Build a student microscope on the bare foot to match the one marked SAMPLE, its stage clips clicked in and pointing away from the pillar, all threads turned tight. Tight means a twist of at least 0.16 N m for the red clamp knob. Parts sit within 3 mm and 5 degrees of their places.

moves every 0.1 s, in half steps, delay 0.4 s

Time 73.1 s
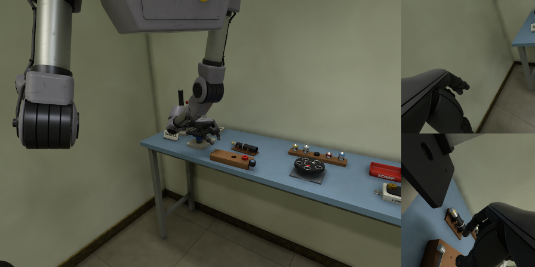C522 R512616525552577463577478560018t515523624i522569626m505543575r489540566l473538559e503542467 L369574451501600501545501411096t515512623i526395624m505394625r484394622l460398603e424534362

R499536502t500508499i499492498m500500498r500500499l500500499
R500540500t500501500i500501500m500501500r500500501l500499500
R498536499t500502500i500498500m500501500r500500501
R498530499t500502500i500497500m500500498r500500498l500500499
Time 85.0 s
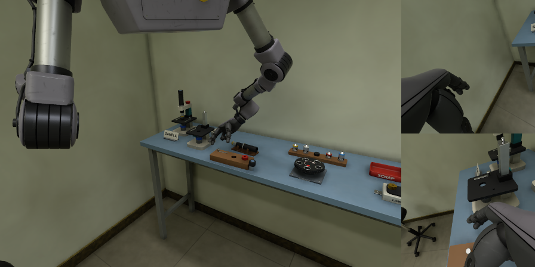C522 R517618524458562434437532570096t515488623i526606624m505605626r489540566l473538559e567526481 L369574451501600501545501411096t515512623i526395624m505394625r484394622l460398603e424534362

R496490492523486482500t500512500i499491500m500490500
R495488494530484480500t500510500i499490500m500489500
R493488492536482479500t500509500i499490500m500489500
R494488491537480480500t500510500i499490500m500489500
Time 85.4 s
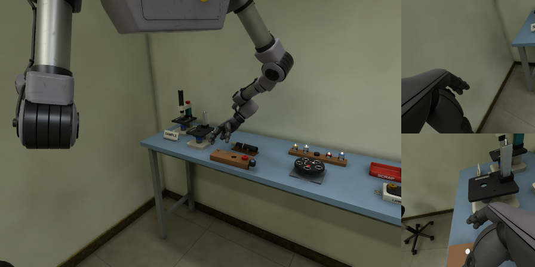C522 R517618524462566436436531570092t515495625i526602625m505603625r489540566l473538559e568526480 L369574451501600501545501411096t515512623i526395624m505394625r484394622l460398603e424534362

R493488490539478484500t500511500i499489500m500489500
R494490491538478489500t500511500i499489500m500489500
R497490490540476490500t500510500i499489500m500489500
R498492489540474493500t500509500i499489500m500488500
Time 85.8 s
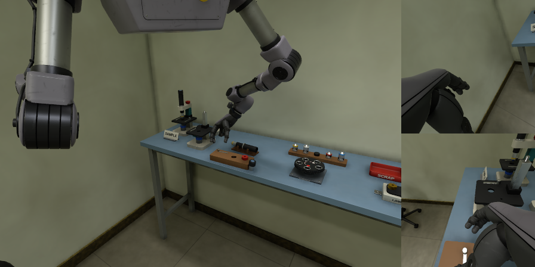C522 R516615522483586452431524568063t515509625i524588626m505588625r489540566l473538559e572524469 L369574451501600501545501411096t515512623i526395624m505394625r484394622l460398603e424534362

R497496490538476496500t500509500i499489500m500489500
R497500490534478498500t501504499i500497499m500497499
R499510492526482499500t502518495i499490498m500491497r500500498l500500498
R501516496518488499500t500501500i500497500m500498500r500500501l500500501
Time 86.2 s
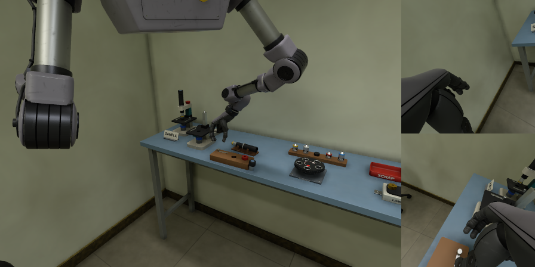C522 R516614521497598478420510559037t515522625i523574626m505574626r489540566l473538559e573523458 L369574451501600501545501411096t515512623i526395624m505394625r484394622l460398603e424534362

R501512498510494500500t500504499i500497500m500497500r500500499l500500499
Rt501513496i499493498m500492498r500500498l500500499
R500500500t500496501i500501500m500501500r500500501l500500501
Rm500502501r500500501l500500501
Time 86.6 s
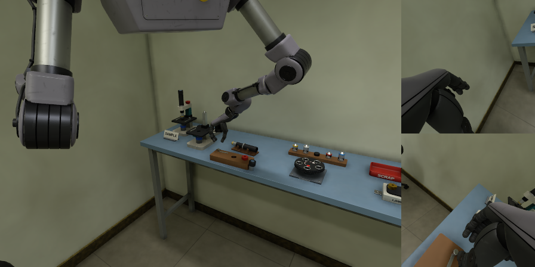C522 R516615521499600497413501550018t516533622i522566624m505566624r489540565l473538559e572523452 L369574451501600501545501411096t515512623i526395624m505394625r484394622l460398603e424534362

R500504500r500500502
R499520502i500502501
R497536500501500498500
R498542499
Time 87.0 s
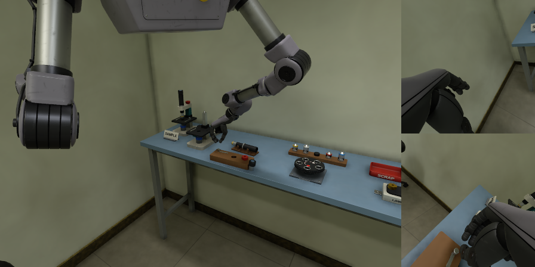C522 R516616521499600500412499548011t516536622i522562624m505562624r489540565l473537559e571524451 L369574451501600501545501411096t515512623i526395624m505394625r484394622l460398603e424534362

R498538499t500503500i500498500m500499500
R500530500
R500520500t500511497i500494498m500495498r500500498l500500499
Rt500501500i500498500m500498500r500499500l500500501
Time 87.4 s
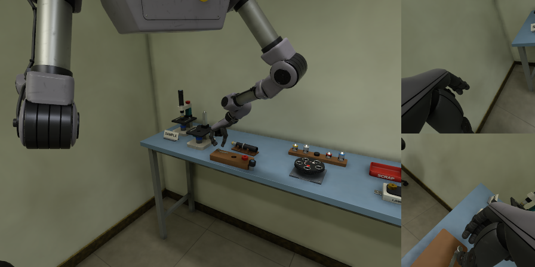C522 R516622521500600501412500548023t515528624i522566626m505565625r489540566l473538559e567527451 L369574451501600501545501411096t515512623i526395624m505394625r484394622l460398603e424534362

Rt500506498i500497499m500497499r500500499l500500499
R500500500t500496501i500502501m500501501r500500501l500500501
Rt500500501i500498500m500498501
Ri500497501m500497501
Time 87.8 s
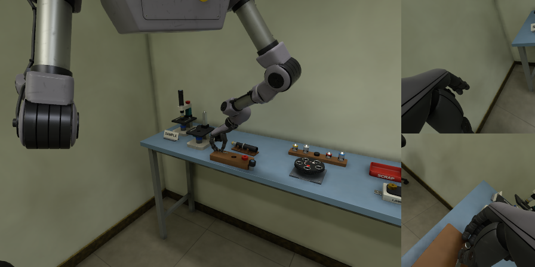C522 R516627521500600501412500548012t515535623i522561624m505562624r489540565l473538559e564529452 L369574451501600501545501411096t515512623i526395624m505394625r484394622l460398603e424534362

Rt500502501m500496500
Rt500503500i500495500m500495500
Rt500504500i499494500m500499500
Rt500505500i499494500
Ri500500499
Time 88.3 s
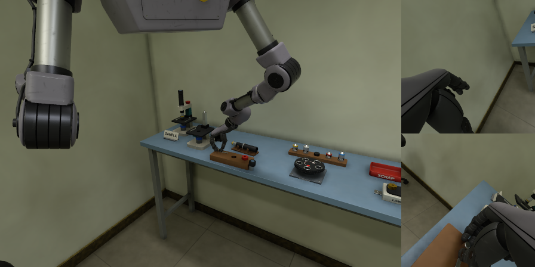C522 R516627521500600501412500548011t515534624i522560625m505560625r489540566l473538560e564529452 L369574451501600501545501411096t515512623i526395624m505394625r484394622l460398603e424534362

Rt500505500
Rt500506500
Rt500506498i500495499m500497499l500500499
Rt501516494i499489497m500491496r500500498l500500498
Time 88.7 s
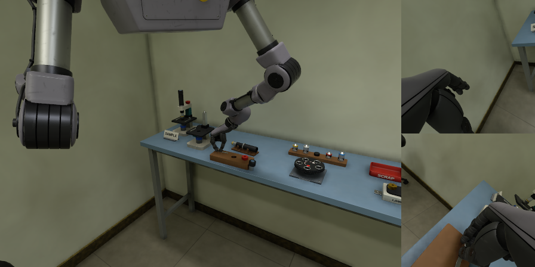C522 R516627521500600501413500548007t515536625i521556627m505559626r489540566l473538560e564529452 L369574451501600501545501411096t515512623i526395624m505394625r484394622l460398603e424534362

Rt503526488i499484495m500486493r500500497l500500497
Rt504528486i499484493m500485492
Rt504528486i499485494m500484492r500500497l500500497
Rr500500497
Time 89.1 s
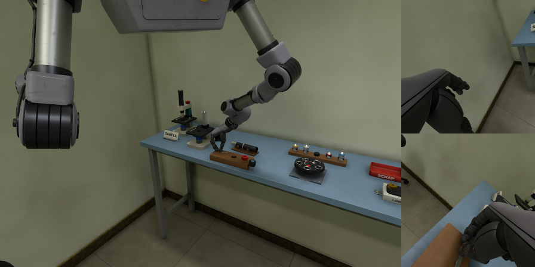C522 R516627521500600500413500548005t515539625i521557626m505560626r489540566l473538560e564529452 L369574451501600501545501411096t515512623i526395624m505394625r484394622l460398603e424534362

Rl500500498
Rr500500497l500500498
R500490500500506500500
R500472500500514500500r500501497l500501498
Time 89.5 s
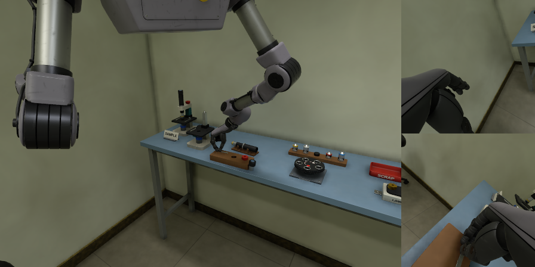C522 R516627521500600501412500548001t515541624i521554625m505559625r489540562l473538556e564529452 L369574451501600501545501411096t515512623i526395624m505394625r484394622l460398603e424534362

R498454506500526500500
R496448512502538501500
R490450520503546502500r500501499l500501498
R487458528502550501500
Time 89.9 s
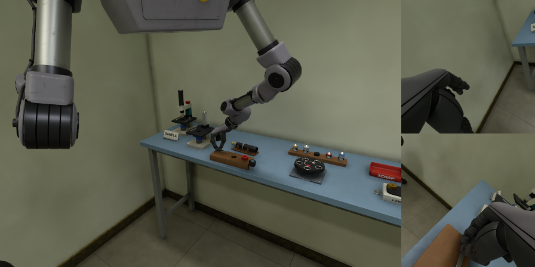C522 R516625521500600501414500551000t515541624i521554625m505559625r489540559l473538554e564529452 L369574451501600501545501411096t515512623i526395624m505394625r484394622l460398603e424534362

R484468535502552501500
R483478540502552501500r500501499l500501499
R482484541503552500500
R482488544503554500500
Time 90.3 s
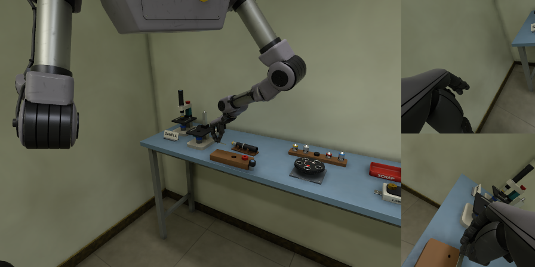C522 R514614524499600501433499574000t515541624i521554625m505559625r488541557l473539552e564527444 L369574451501600501545501411096t515512623i526395624m505394625r484394622l460398603e424534362

R481490546504554501500
R481490546504552501500
R478490546503552500500
R479492544503552500500
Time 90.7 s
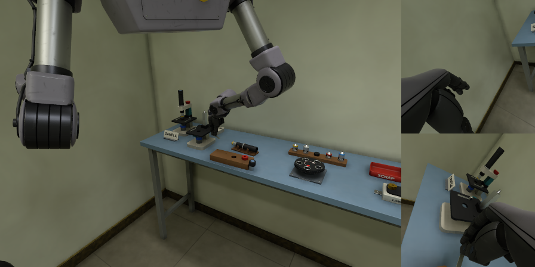C522 R511610533500600503467498594000t515541624i521554625m505559625r488543556l472540551e555531442 L369574451501600501545501411096t515512623i526395624m505394625r484394622l460398603e424534362

R481492546503554500500
R481492546501554498500
R481494543501550498500
R483496540501544498500
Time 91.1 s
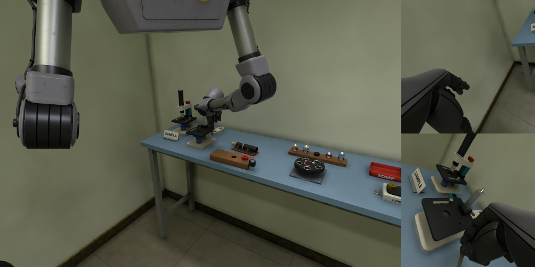C522 R507607543501600505506495600000t515541624i521554625m505559625r488543556l472540551e542537445 L369574451501600501545501411096t515512623i526395624m505394625r484394622l460398603e424534362

R486502532501536498500
R489508524501528498500
R494510515501518498500
R497506508
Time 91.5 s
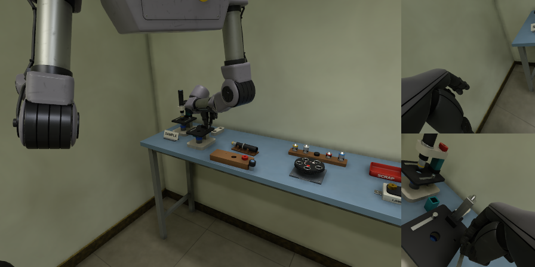C522 R503606552503600505543494590000t515541624i521554625m505559625r488543556l472540551e528542454 L369574451501600501545501411096t515512623i526395624m505394625r484394622l460398603e424534362

hold
hold
R501510498499502502500
R503518500498504503500
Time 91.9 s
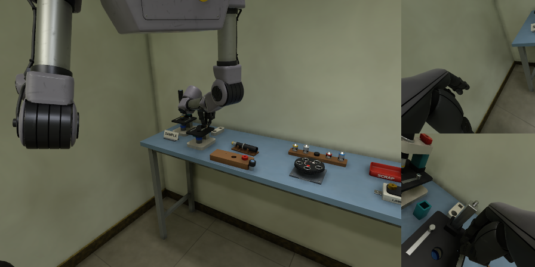C522 R501607557505600506559492581000t515541624i521554625m505559625r488543556l472540551e520543463 L369574451501600501545501411096t515512623i526395624m505394625r484394622l460398603e424534362

R502516501
R500514500
R500514500
R500512500
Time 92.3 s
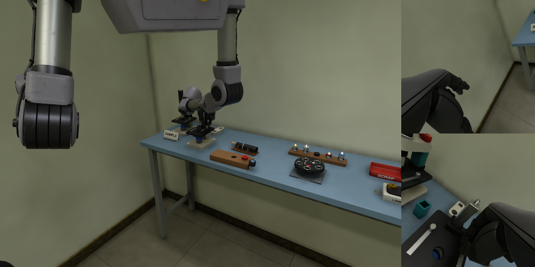C522 R501609557504600505560494580000t515541624i521554625m505559625r488543556l472540551e520543463 L369574451501600501545501411096t515512623i526395624m505394625r484394622l460398603e424534362

hold
hold
R500508500
R500512500
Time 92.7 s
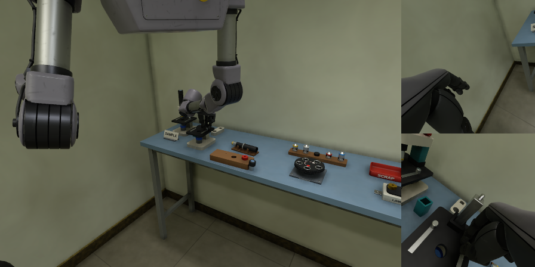C522 R501612557504600505560494580000t515541624i521554625m505559625r488543556l472540551e519543464 L369574451501600501545501411096t515512623i526395624m505394625r484394622l460398603e424534362

R501516498
R501520498
R501526498
R501528498
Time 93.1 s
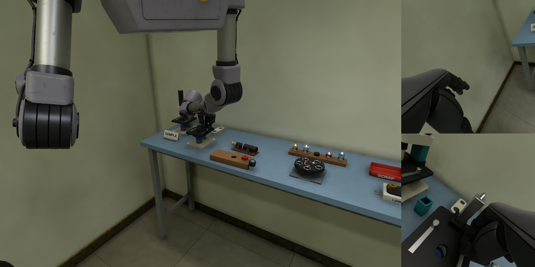C522 R501613557504600505560494580000t515541624i521553625m505559625r488543556l472540551e519543464 L369574451501600501545501411096t515512623i526395624m505394625r484394622l460398603e424533362

hold
R502528497
R502528497
hold
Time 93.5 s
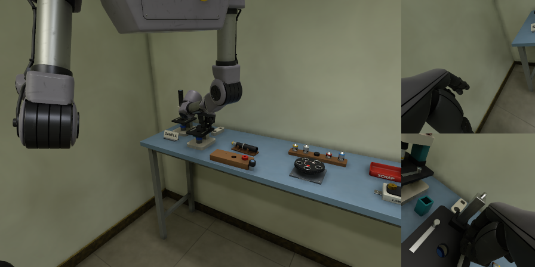C522 R501613557504600505560494580000t514541623i520547623m505559625r488543556l472540551e519543465 L369574451501600501545501411096t515512623i526395624m505394625r484394622l460398603e424533362

R502526497
R502516497
R502506497
R502498497
R501492498
R503492500
hold
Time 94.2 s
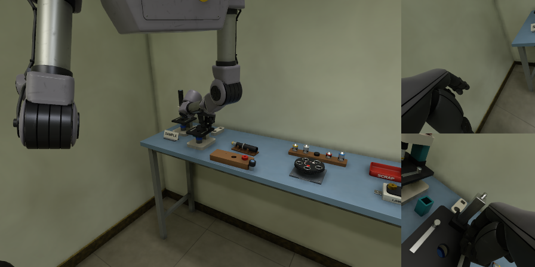C522 R501613557503600504560494580000t514541623i521548623m505560626r488543556l472540551e519544465 L369574451501600501545501411096t515512623i526395624m505394625r484394622l460398603e424534362

hold
R503500500
R503502500t503521491i499494497m500488494
R501502498t501507498i500498499m500496499
Rt500499500i500501500m500499500
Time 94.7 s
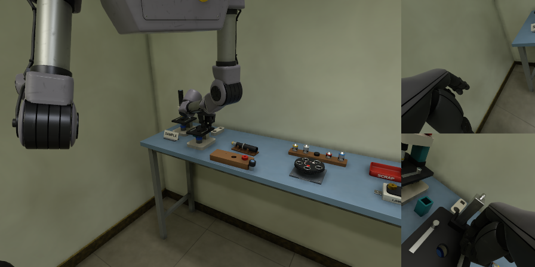C522 R501612557503600504560494580000t514541623i521548623m505560626r488543556l472540551e519544464 L369574451501600501545501411096t515512623i526395624m505394625r484394622l460398603e424534362

Rm500500499
Ri500501500m500500499
Rt500499499i500502500m500500499
Rt500497500i500504501m500502500
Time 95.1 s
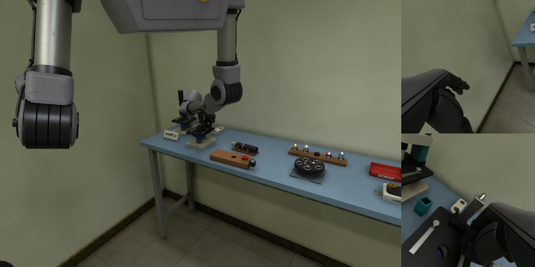C522 R501613557504600505560494580000t514541623i521549623m505560626r488543556l472540551e519543464 L369574451501600501545501411096t515512623i526395624m505394625r484394622l460398603e424534362

Rt500491500i501512501m500506499r500499503l500499502
Rt501490501i501516502m500506499r500498506l500499504
Rt501490501i502517502m500504500r500497507l500499505
R500496500500502500500t501492501i501510501m500500501r500499506l500499505
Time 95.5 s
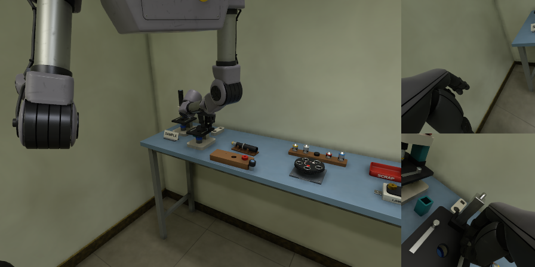C522 R501613557504600505560494580002t514539623i521550623m505563626r488543556l472540551e519543464 L369574451501600501545501411096t515512623i526395624m505394625r484394622l460398603e424534362

R501474498499504502500t501491501m500502501r500500504l500499504
R502448494499508502500t500492500i500504500m500505500r500500503l500499504
R507432488499512502500t500492500i501506500m500509499
R509428482497516500500i501506500
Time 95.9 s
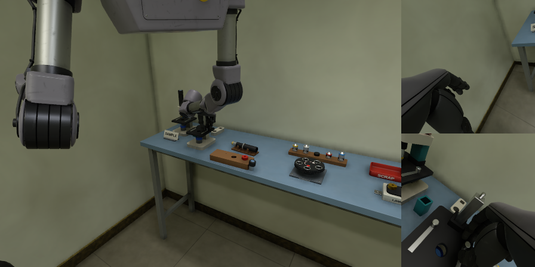C522 R501612557504600504560494580023t515530624i522566625m505568625r489540562l473539555e519543464 L369574451501600501545501411096t515512623i526395624m505394625r484394622l460398603e424534362

R510430483497518500500m500503500
R509436484496518502500
R508452486498514503500
R506462489499512502500
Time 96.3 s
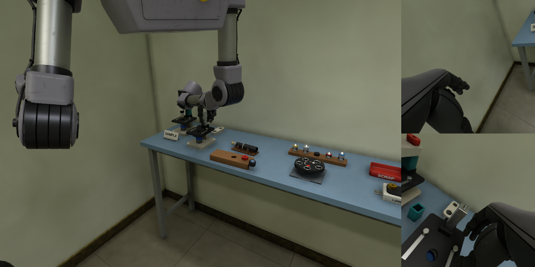C522 R502601555503600503566496575038t515520624i523573625m505574625r489540566l473538559e520543462 L369574451501600501545501411096t515512623i526395624m505394625r484394622l460398603e424534362

R504478495
R500492500
hold
hold
